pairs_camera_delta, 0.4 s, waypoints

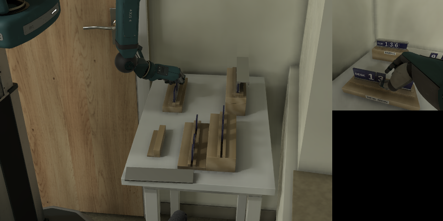R 36 -104 1727, 28 35 89, 95 0 -31, 14, tips 15 26 124, 15 68 126, 6 42 72. Camera 884, -2 -85 -52

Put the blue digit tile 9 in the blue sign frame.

position x=+22 y=-20 z=-54 rotation rx=-1.2 ry=+1.5 rz=+5.5 grip=+1 thumb thumb_x=+0 thumb_y=+0 thumb_z=+0 index index_x=+0 index_y=+0 index_z=+0 middle middle_x=+0 middle_y=+1 middle_z=+2
